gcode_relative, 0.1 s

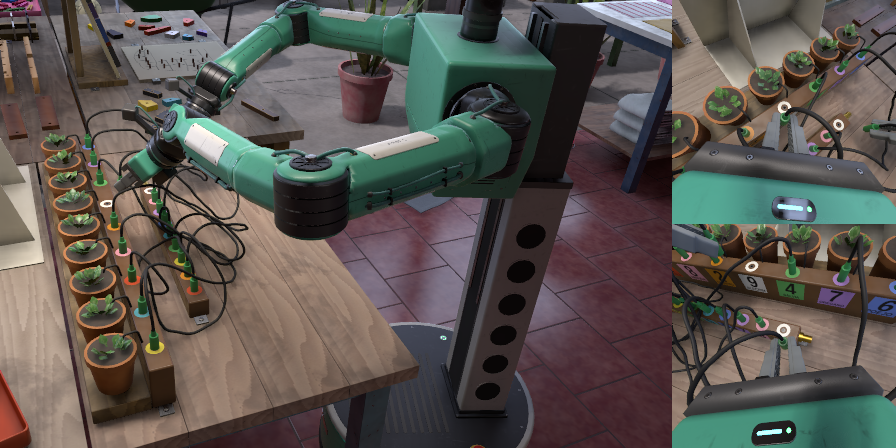R 679 -73 95, 49 50 -71, 71 -70 1, 12. L 732 113 140, 65 -30 -70, -42 -91 0, 12. Camera 465 1272 803, -11 -84 -54, -99 8 8

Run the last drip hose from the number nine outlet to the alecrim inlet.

T1 G91 G1 X-0.3 Y0.0 Z-0.6 A0.0 B0.0 C0.0 S0.0
T2 G91 G1 X0.0 Y-0.4 Z-0.8 A0.0 B0.0 C0.0 S0.1
